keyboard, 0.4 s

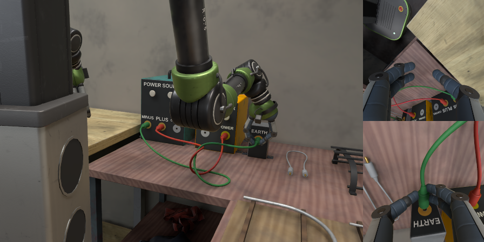R 270 283 941, -1 97 24, -94 -9 33, 12, tips 0 -16 143, 12 12 146, -12 15 146. L -303 195 895, 19 98 8, -34 -1 94, 33, tips 0 26 145, 12 -24 147, -12 -24 147. Base. Camera 1219, 1 23 97, 100 -4 0

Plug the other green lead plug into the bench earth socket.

R> d1 f3 w2 x12 thumb 0 0 1 index 0 -1 -1 middle 0 0 -1
